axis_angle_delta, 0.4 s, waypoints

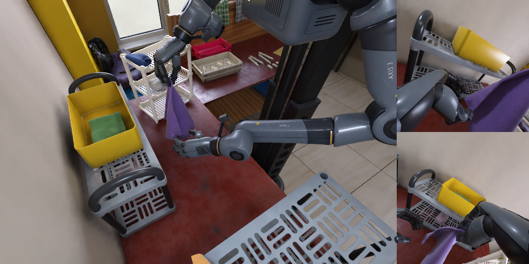R 418 -42 362, 8 9 -99, 99 9 8, 0, tips 17 36 125, 24 53 126, 6 53 125, -13 48 121. L 413 79 200, 13 -90 -42, -98 -18 9, 39, tips 17 -19 124, 26 -74 125, 6 -74 125, -15 -74 122. Base. Camera 500 534 743, -19 -63 -75, -94 33 -3

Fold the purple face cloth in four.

right position: 0.0 0.0 0.0; thumb: 0.3 2.3 -0.8; index: -0.1 -1.6 -0.6; middle: 0.0 -0.7 -0.3; ring: 0.0 0.1 0.0
left position: -0.1 0.6 0.1; thumb: 0.0 0.0 0.0; index: 0.0 0.0 0.0; middle: 0.0 -0.1 0.0; ring: 0.0 0.0 0.0
base: 0.0 0.0 0.0
